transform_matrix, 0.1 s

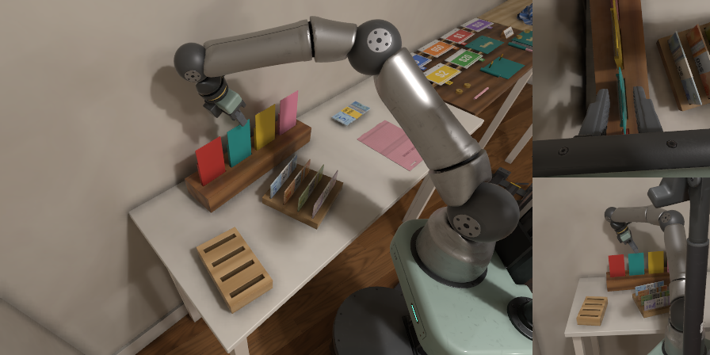R 529 -334 215, -34 -33 -88, -69 72 0, 26. Base. Camera 464 369 726, -1 -69 -73, -100 2 -1
matrix: -0.634 -0.694 -0.342 0.529 -0.609 0.720 -0.333 -0.334 0.477 -0.003 -0.879 0.215; gripper: 0.026
base: 0.000 0.000 0.000

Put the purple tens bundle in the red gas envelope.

matrix: -0.634 -0.694 -0.341 0.529 -0.609 0.720 -0.333 -0.334 0.476 -0.003 -0.879 0.235
